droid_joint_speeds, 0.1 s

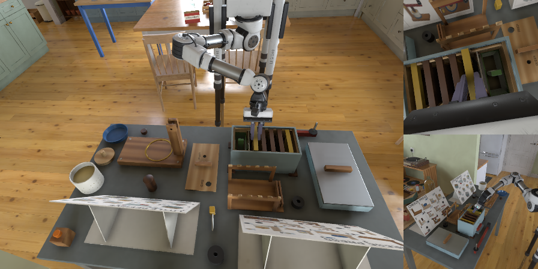R joints 56 102 -96 127 -109 71 76, 717 47 150, 42 0 -91, 1 -100 0, 16. Torso joints 674. Base. Camera 1344 -46 848, -66 -14 -74, -13 99 -8

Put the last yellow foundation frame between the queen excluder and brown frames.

[0.00, -0.03, -0.10, 0.11, -0.30, -0.02, 0.18, 1.00, 0.000, 0.000, 0.000, 0.00]
